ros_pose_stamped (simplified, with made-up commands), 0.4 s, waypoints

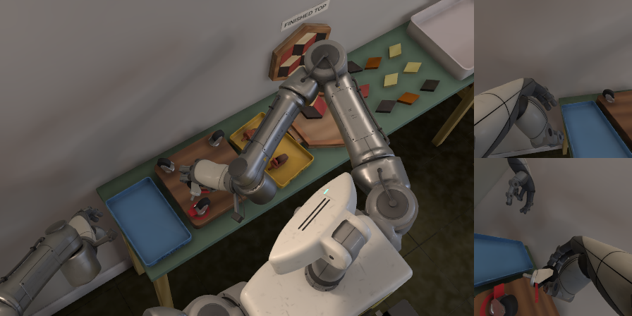R 492 25 172, 43 4 -90, 70 61 36, 31, tips 15 28 134, 27 76 135, 8 75 135, -11 46 60. L 506 293 162, 10 -49 -86, -98 -21 0, 52, tips 13 -17 134, 26 -84 135, 6 -85 135, -11 -43 71. Camera -68 336 1446, 38 -31 -87, -54 -84 6
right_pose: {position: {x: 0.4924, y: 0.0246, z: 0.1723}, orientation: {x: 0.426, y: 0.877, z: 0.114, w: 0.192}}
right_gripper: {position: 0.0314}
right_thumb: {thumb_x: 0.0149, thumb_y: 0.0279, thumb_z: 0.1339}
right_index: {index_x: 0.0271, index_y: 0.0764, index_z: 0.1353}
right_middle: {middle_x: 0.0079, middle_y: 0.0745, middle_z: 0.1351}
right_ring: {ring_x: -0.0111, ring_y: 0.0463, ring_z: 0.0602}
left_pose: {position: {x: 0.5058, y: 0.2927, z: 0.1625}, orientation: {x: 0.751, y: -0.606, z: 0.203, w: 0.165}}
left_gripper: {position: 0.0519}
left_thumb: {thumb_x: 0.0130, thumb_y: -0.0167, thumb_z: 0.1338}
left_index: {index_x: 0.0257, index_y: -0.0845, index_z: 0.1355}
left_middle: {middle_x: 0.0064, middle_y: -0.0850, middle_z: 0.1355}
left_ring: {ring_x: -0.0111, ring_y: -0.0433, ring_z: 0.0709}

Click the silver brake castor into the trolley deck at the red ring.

right_pose: {position: {x: 0.4872, y: -0.0320, z: 0.1756}, orientation: {x: 0.459, y: 0.832, z: 0.022, w: 0.309}}
right_gripper: {position: 0.0165}
right_thumb: {thumb_x: 0.0209, thumb_y: 0.0679, thumb_z: 0.1169}
right_index: {index_x: 0.0235, index_y: 0.0540, index_z: 0.1284}
right_middle: {middle_x: 0.0059, middle_y: 0.0535, middle_z: 0.1271}
right_ring: {ring_x: -0.0111, ring_y: 0.0457, ring_z: 0.0604}
left_pose: {position: {x: 0.5060, y: 0.2924, z: 0.1626}, orientation: {x: 0.751, y: -0.606, z: 0.203, w: 0.165}}
left_gripper: {position: 0.0520}
left_thumb: {thumb_x: 0.0130, thumb_y: -0.0163, thumb_z: 0.1341}
left_index: {index_x: 0.0255, index_y: -0.0848, index_z: 0.1354}
left_ring: {ring_x: -0.0111, ring_y: -0.0433, ring_z: 0.0707}
